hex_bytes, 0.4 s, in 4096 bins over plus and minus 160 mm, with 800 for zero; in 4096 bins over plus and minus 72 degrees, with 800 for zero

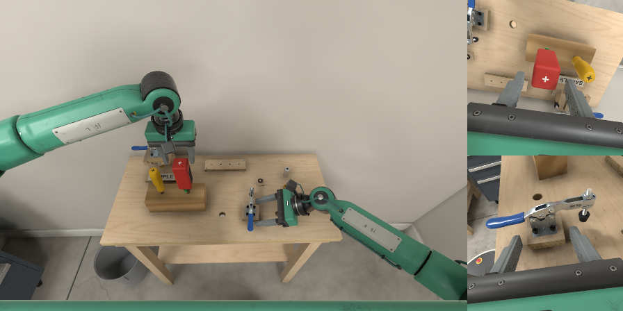R 85 708 344, -86 50 7, 8 0 100, 72. L -149 487 393, 0 100 -1, -100 0 -3, 60. Base. Head 0 50. Camera 731, 0 77 64, 100 0 0

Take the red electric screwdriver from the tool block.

87E8019488008008005977E9804A3D7FF811810737800800800800800
